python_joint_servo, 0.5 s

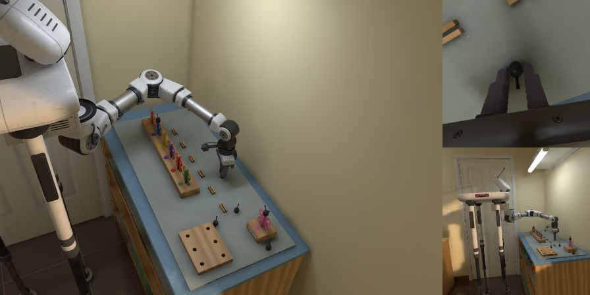R joints -36 96 101 98 85 78 -48, 752 -112 40, 0 0 -100, 24 97 0, 20. Torso joints 621. Base. Camera 155 -1020 1117, 40 64 -66, 88 -46 9
arm.servo_j([-0.622, 1.684, 1.769, 1.713, 1.489, 1.360, -0.833])
arm.gripper.move(0.020)
torso.move(0.621)
base.move(0.000, 0.000, 0.000)

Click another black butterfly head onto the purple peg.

arm.servo_j([-0.621, 1.684, 1.769, 1.712, 1.488, 1.360, -0.832])
arm.gripper.move(0.000)
